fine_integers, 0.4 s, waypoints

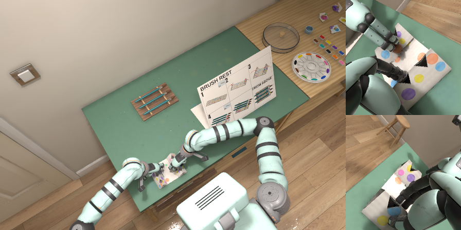R 440 -26 31, 0 0 -100, -5 100 0, 20, tips 12 23 104, 18 56 105, 4 56 105. L 468 93 21, 0 15 -99, -6 99 15, 81, tips 12 10 103, 18 -89 104, 3 -90 105. Base. Camera 112 133 1285, 41 -19 -89, -48 -88 -4
44002,-2579,3064,-834,31375,46,1988,1218,2315,10424,1792,5553,10521,385,5574,10476,46798,9301,2115,909,-31304,-2437,8060,1240,1006,10298,1784,-8928,10417,341,-9016,10475,0,0,0

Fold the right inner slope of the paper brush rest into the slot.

44073,-3051,2668,-835,31393,32,1882,1322,2321,10424,1790,5522,10516,387,5503,10471,46800,9308,1774,866,-31239,-2657,8060,1244,1021,10293,1775,-8900,10411,351,-9471,10484,-1,0,0
